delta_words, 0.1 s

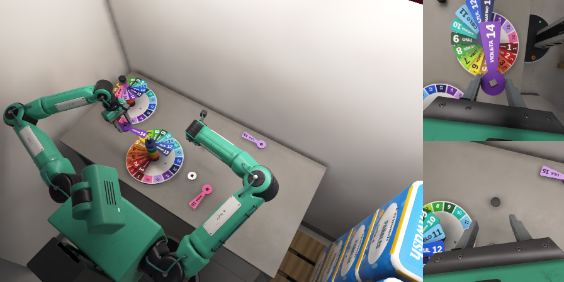R -57 1194 774, 5 91 41, 99 0 -11, 64. L -405 1124 799, 20 97 -16, -62 0 -78, 49. Base. Camera 1371, 0 84 54, 100 1 0

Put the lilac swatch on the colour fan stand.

R right 46 down 9 away 9 tipaway 3 cw 14 tipright 1 L right 37 up 5 near 13 cw 14 close 6 B500500500
